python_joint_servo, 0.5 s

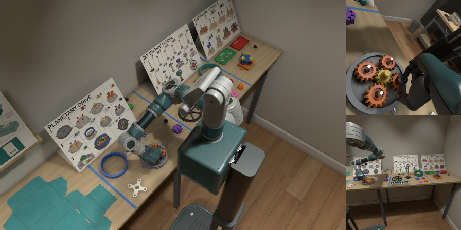R joints 66 17 -103 93 93 -98 -128, 339 -23 42, 1 -4 -100, -88 -48 1, 6, tips 17 33 106, 18 64 107, 6 45 63, -10 43 56, -22 41 51. Torso joints 828. Base. Camera -150 525 1351, 34 -51 -79, -83 -56 0
arm.servo_j([1.151, 0.305, -1.792, 1.627, 1.624, -1.707, -2.239])
arm.gripper.move(0.006)
arm.move_thumb(0.017, 0.033, 0.106)
arm.move_index(0.018, 0.064, 0.107)
arm.move_middle(0.006, 0.045, 0.063)
arm.move_ring(-0.010, 0.043, 0.056)
arm.move_little(-0.022, 0.041, 0.051)
torso.move(0.828)
base.move(0.000, 0.000, 0.000)

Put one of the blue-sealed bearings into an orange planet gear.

arm.servo_j([1.129, 0.294, -1.803, 1.591, 1.602, -1.691, -2.261])
arm.gripper.move(0.000)
arm.move_thumb(0.018, 0.037, 0.104)
arm.move_index(0.018, 0.059, 0.105)
arm.move_little(-0.021, 0.041, 0.051)
